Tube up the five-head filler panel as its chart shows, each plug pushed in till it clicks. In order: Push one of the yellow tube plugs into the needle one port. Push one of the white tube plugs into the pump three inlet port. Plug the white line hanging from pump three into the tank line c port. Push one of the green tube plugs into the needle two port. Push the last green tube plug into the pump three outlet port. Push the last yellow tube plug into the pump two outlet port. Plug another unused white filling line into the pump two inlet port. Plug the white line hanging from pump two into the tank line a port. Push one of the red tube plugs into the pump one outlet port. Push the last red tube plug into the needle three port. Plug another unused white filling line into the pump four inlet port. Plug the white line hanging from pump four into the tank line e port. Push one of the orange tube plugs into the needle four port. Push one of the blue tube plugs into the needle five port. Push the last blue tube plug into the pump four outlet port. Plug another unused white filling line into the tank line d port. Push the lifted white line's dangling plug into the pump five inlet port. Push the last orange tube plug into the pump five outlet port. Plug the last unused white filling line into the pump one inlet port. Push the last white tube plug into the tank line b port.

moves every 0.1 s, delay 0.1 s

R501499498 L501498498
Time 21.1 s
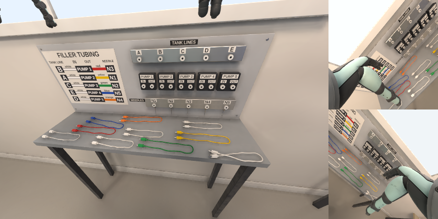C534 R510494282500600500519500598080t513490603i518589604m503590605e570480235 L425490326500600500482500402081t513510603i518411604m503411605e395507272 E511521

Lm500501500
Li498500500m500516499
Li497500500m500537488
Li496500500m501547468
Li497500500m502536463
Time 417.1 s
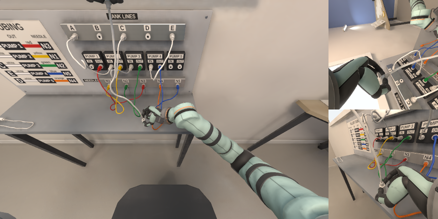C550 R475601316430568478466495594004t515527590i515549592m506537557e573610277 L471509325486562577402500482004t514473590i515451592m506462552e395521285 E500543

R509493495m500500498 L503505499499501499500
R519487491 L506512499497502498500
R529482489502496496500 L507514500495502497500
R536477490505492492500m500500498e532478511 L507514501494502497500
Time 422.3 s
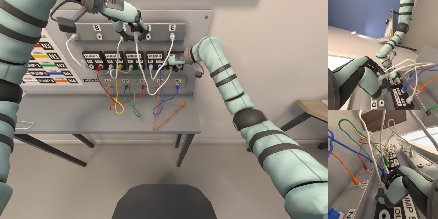C550 R506574374480585548404474506003t514527590i516549591m506537553e571578301 L479531343515587547402517500004t513473590i515451593m506462553e401541295 E500543

hold
R501499502t503517490i503484489m500501500
R501500504500499500500t503518489
R501500504t503519489i504483488
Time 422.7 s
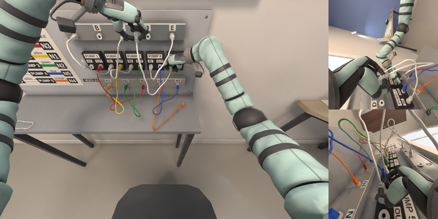C550 R506574375480585548404474505003t515527590i516548591m506538553e570578302 L479531342515587547402517500004t513473590i515451593m506462553e401541295 E500543

R502500505
hold
R503501505
R503501505
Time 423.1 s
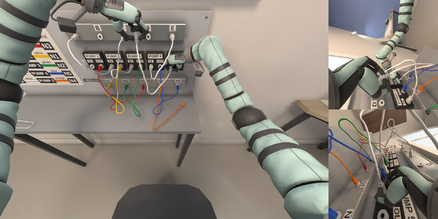C550 R506574376479585548404474505004t517527590i515549591m506538553e570577302 L479531343515587547402517500004t513473590i515451593m506462553e401541296 E500543

R502501505
R502501506
hold
R503500506
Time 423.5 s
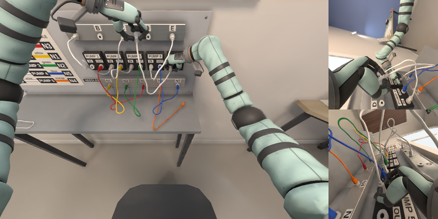C550 R505574377479585548404474505004t518527590i515548591m506538553e569577303 L479531343515587547402517500004t513473590i515451593m506462553e401541296 E500543

hold
R503501505
hold
hold
R504502505t499520488i504482488
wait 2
R505501505 Lt502494498i501507496
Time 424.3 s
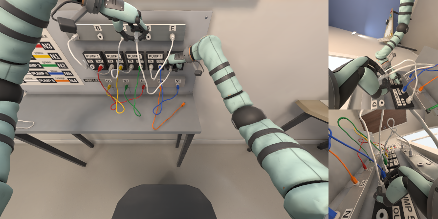C550 R506574377479585549404474505004t519527590i516548591m506538553e569577303 L479531343515587547402517500004t513473590i515451593m506462553e401541296 E500543

R505502505
hold
hold
R504503505
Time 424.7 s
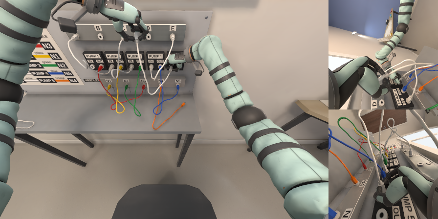C550 R506574377479585549404474505004t519527590i516549591m506538553e570577303 L479531343515587547402518500004t514473590i515451593m506462553e402541296 E500543

hold
R503502505
hold
R504502504
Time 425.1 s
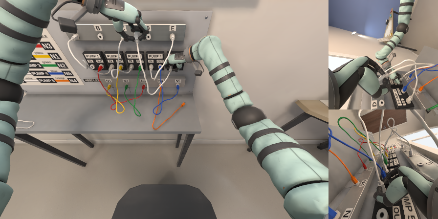C550 R506574377479585549404474505004t519527590i516549591m506538553e569577303 L479531343515587547402517500004t514473590i515451593m506462553e401541296 E500543

hold
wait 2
R505502505
R505502506
R505501507
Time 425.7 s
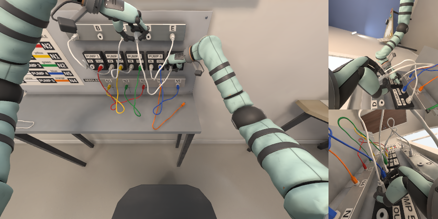C550 R506574377479585549404474504004t519527590i516549591m506538553e569576303 L479531343515587547402517500004t514473590i515451593m506462553e401541296 E500543

hold
R505502505
R505502504
hold
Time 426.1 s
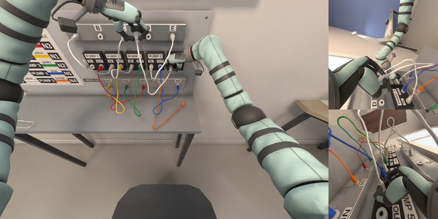C550 R506574378479585548404474505003t519527590i516549592m506538553e569576303 L479531343515587547402517500004t514473590i515451593m506462553e402541296 E500543

R504503504
R504502504
hold
hold
hold
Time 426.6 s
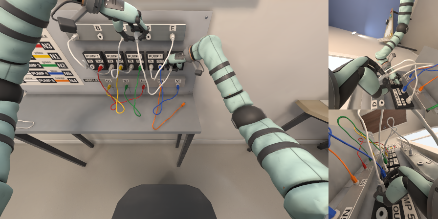C550 R506574378479585549404474505003t519527590i516549592m506538553e569576303 L479531343515587547402517500004t514473590i515451593m506462553e402541296 E500543

hold
R504502501
R504502499t499515491i503485490
Rt500505498i501494497
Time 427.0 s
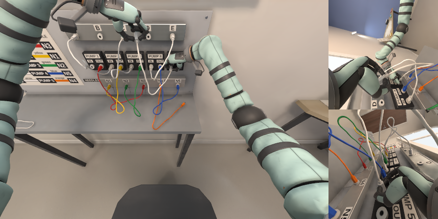C550 R506574377479585549404474505004t518528590i515550592m506538553e570576302 L479531343515587547402517500004t514473590i515451593m506462553e401541295 E500543

R503501499t501499500i501500500
Rt501498500i500501500
Rt501497500
Rt501497500i500502499
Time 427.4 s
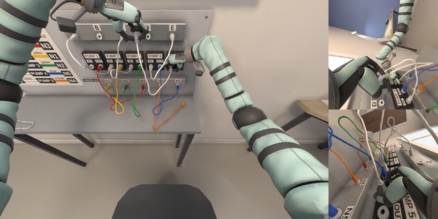C550 R506575377480585548404474505006t519526590i515552592m506538553e570577301 L479531342515587547402517500004t514473590i515451593m506462553e401541295 E500543

hold
Rt500499500
R501498497
R500498493
